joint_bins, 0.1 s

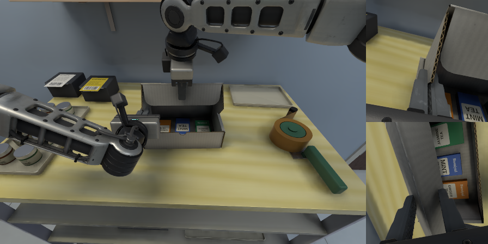R joints 109 10 -101 77 94 -80 -23, 530 2 174, 30 0 -95, -95 0 -30, 32. L joints 98 31 -126 124 2 -87 120, 514 115 110, 97 0 -25, 0 -100 -1, 2. Torso joints 309. Base. Head 0 41. Camera 123 0 410, 75 0 -66, 0 -100 0

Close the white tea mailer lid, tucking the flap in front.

128 128 128 128 128 128 128 68 128 128 128 128 128 128 128 0 128 128 128 128 128 128
